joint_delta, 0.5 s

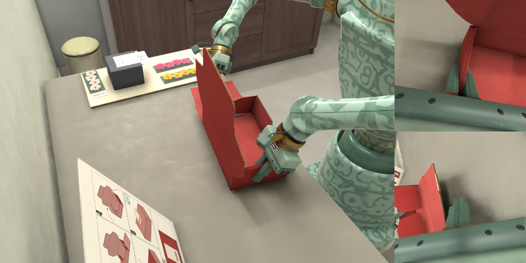R joints 92 67 -91 111 -106 37 49, 587 -221 25, 48 55 -68, -8 -75 -66, 0. L joints 127 37 -126 103 -116 51 56, 631 170 40, 44 -16 -88, -8 -99 14, 8. Torso joints 173. Base. Camera 965 678 703, -26 -71 -66, -93 36 -3

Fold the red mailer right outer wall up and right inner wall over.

R509487566510594484508540 L508468485493484534507497 B500500500
